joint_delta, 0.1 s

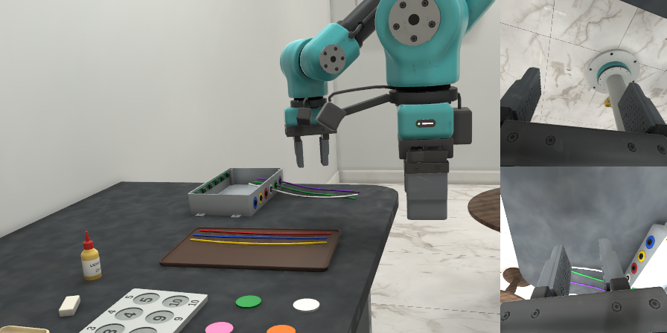R joints -19 58 77 -21 53 -71, 726 -38 116, -1 4 -100, 97 24 0, 36. L joints 10 26 114 -31 41 14, 541 409 170, 0 0 -100, 0 -100 0, 94. Camera 573 1047 350, 24 -95 -21, -97 -23 -8

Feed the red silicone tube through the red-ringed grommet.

R480535468497509287500
